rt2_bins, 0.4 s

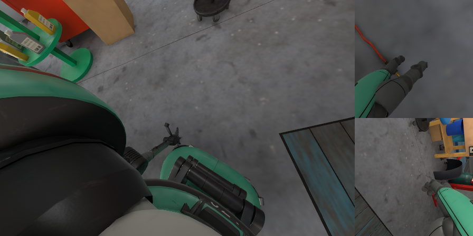R 458 -381 999, 22 -56 -80, 67 68 -30, 96, tips 15 -36 106, 21 130 107, 4 130 108, -13 131 104, -30 124 85. L 277 278 98, 66 -39 -64, 39 -55 74, 48, tips 69 -88 87, 34 -146 93, 6 -157 98, -23 -148 93, -49 -124 82. Base. Head 35 50. Camera 254 44 980, 10 37 -92, 50 -82 -28

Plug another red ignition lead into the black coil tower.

0 128 128 128 128 128 128 0 128 128 128 128 128 128 128 128 128 128 128 128 128 128 128 129 129 118 128 128 128 127 128 128 128 128 128 128 128 128 128 128 128 128 128 128 128 128 128 128 128 128
